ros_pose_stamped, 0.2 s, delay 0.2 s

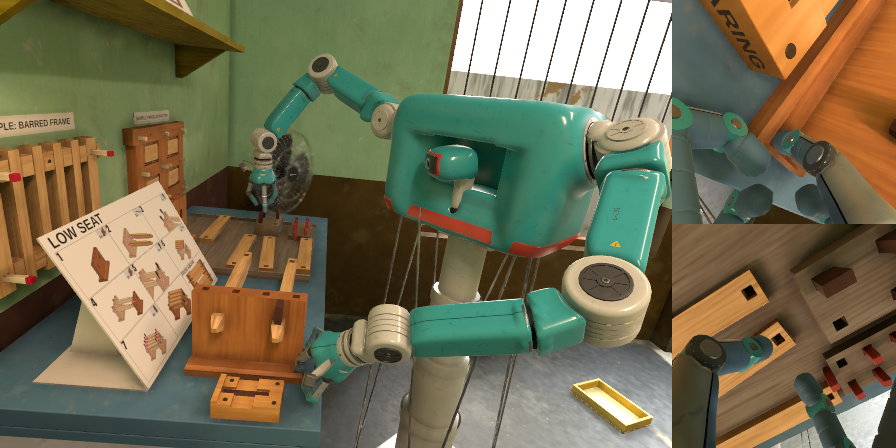R 199 -659 144, -7 -9 -99, -91 42 3, 25, tips 0 -19 123, 96 0 108, 0 19 123, -96 0 108. L 492 -7 30, 20 -71 -68, 81 -27 52, 5, tips 0 0 123, 19 0 91, 0 -19 91, -19 0 91. Base. Camera 866 456 505, -64 -70 -31, -76 65 10
right_pose: {position: {x: 0.1990, y: -0.6586, z: 0.1442}, orientation: {x: 0.540, y: -0.840, z: 0.016, w: 0.054}}
right_gripper: {position: 0.0251}
right_thumb: {thumb_x: 0.0000, thumb_y: -0.0192, thumb_z: 0.1229}
right_index: {index_x: 0.0962, index_y: 0.0000, index_z: 0.1085}
right_middle: {middle_x: 0.0000, middle_y: 0.0193, middle_z: 0.1233}
right_ring: {ring_x: -0.0962, ring_y: 0.0000, ring_z: 0.1084}
left_pose: {position: {x: 0.4917, y: -0.0072, z: 0.0302}, orientation: {x: 0.789, y: 0.464, z: -0.100, w: 0.389}}
left_gripper: {position: 0.0054}
left_thumb: {thumb_x: 0.0000, thumb_y: -0.0003, thumb_z: 0.1234}
left_index: {index_x: 0.0194, index_y: 0.0000, index_z: 0.0909}
left_middle: {middle_x: 0.0000, middle_y: -0.0191, middle_z: 0.0908}
left_ring: {ring_x: -0.0194, ring_y: 0.0000, ring_z: 0.0909}
base: {forward: 0.0000, left: 0.0000, turn_left: 0.000}

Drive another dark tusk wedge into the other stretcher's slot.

right_pose: {position: {x: 0.1689, y: -0.7155, z: 0.1383}, orientation: {x: 0.425, y: -0.903, z: 0.025, w: 0.056}}
right_gripper: {position: 0.0252}
right_thumb: {thumb_x: 0.0000, thumb_y: -0.0190, thumb_z: 0.1233}
right_index: {index_x: 0.0965, index_y: 0.0000, index_z: 0.1079}
right_middle: {middle_x: 0.0000, middle_y: 0.0194, middle_z: 0.1233}
right_ring: {ring_x: -0.0959, ring_y: 0.0000, ring_z: 0.1088}
left_pose: {position: {x: 0.4918, y: -0.0070, z: 0.0283}, orientation: {x: 0.790, y: 0.465, z: -0.100, w: 0.388}}
left_gripper: {position: 0.0047}
left_thumb: {thumb_x: 0.0000, thumb_y: -0.0007, thumb_z: 0.1223}
left_index: {index_x: 0.0187, index_y: 0.0000, index_z: 0.0916}
left_middle: {middle_x: 0.0000, middle_y: -0.0196, middle_z: 0.0912}
left_ring: {ring_x: -0.0187, ring_y: 0.0000, ring_z: 0.0916}
